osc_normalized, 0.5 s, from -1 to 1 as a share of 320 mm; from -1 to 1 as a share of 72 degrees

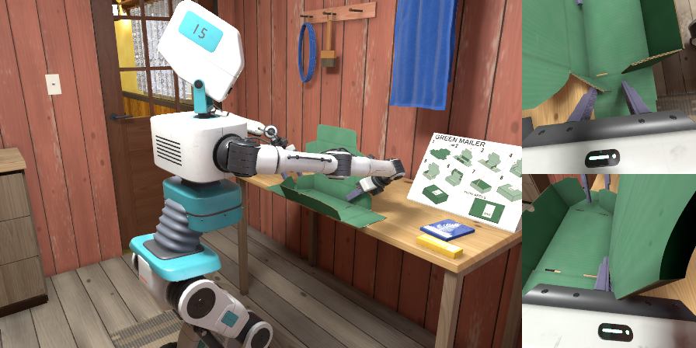R 645 -145 788, 5 77 -63, 100 -5 2, 2. L 594 118 794, 22 -44 -87, -96 4 -26, 60. Base. Camera -591 -1115 1357, 60 75 -29, 78 -63 -1

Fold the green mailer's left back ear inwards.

[0.000, 0.000, 0.000, 0.000, 0.000, 0.000, 0.98, 0.009, -0.204, 0.000, 0.000, 0.000, 0.000, 0.07, 0.000, 0.000, 0.000]
